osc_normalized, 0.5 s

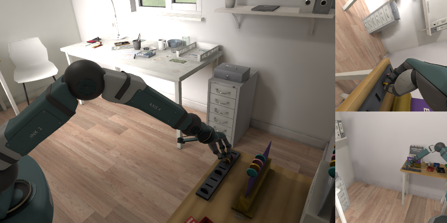R 733 -195 34, 13 -45 -89, 96 28 0, 2, tips 15 38 124, 21 54 126, 4 55 125. Base. Camera 193 -616 659, 48 70 -52, 80 -59 -5

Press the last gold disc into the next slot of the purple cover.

[-0.010, -0.072, 0.295, -0.025, -0.012, 0.001, 1.00, 0.003, 0.006, -0.003, -0.001, -0.007, -0.005, -0.001, -0.010, -0.006, 0.000, 0.000, 0.000]
